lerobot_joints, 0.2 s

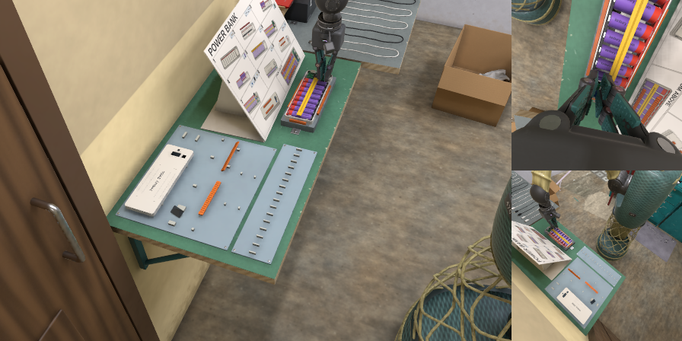R joints 163 31 -16 116 -35 -42 -73, 581 -508 70, 0 0 -100, 96 -27 0, 8. Torso joints 520. Camera 650 665 926, 8 -67 -74, -100 -9 -3
{"j1.pos": 162.8, "j2.pos": 30.6, "j3.pos": -15.8, "j4.pos": 116.3, "j5.pos": -35.2, "j6.pos": -42.5, "j7.pos": -72.6, "grip.pos": 7, "t1.pos": 519.7}

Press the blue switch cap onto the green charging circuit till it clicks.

{"j1.pos": 162.2, "j2.pos": 30.6, "j3.pos": -15.8, "j4.pos": 116.5, "j5.pos": -35.4, "j6.pos": -41.7, "j7.pos": -72.4, "grip.pos": 5, "t1.pos": 519.6}
